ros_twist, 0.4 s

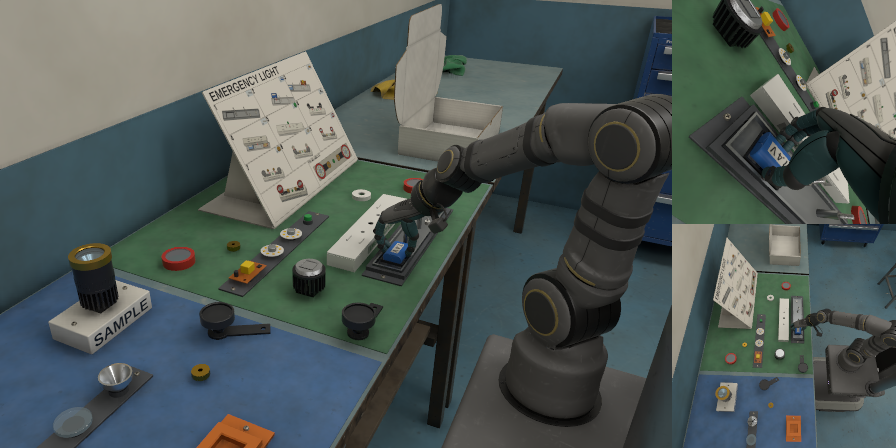R 368 -142 807, 0 -16 -99, 100 -2 0, 30, tips 13 18 105, 20 60 105, 5 60 105. Base. Camera 59 757 1357, 38 -80 -47, -90 -44 1

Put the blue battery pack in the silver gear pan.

twist: {linear: {x: 0.002, y: 0.000, z: 0.001}, angular: {x: 0.00, y: 0.00, z: 0.00}}
gripper: {position: 0.032}
thumb: {thumb_x: -0.003, thumb_y: -0.037, thumb_z: 0.006}
index: {index_x: 0.001, index_y: 0.024, index_z: 0.006}
middle: {middle_x: 0.000, middle_y: 0.019, middle_z: 0.005}
cmd_vel: {linear: {x: 0.000, y: 0.000}, angular: {z: 0.000}}
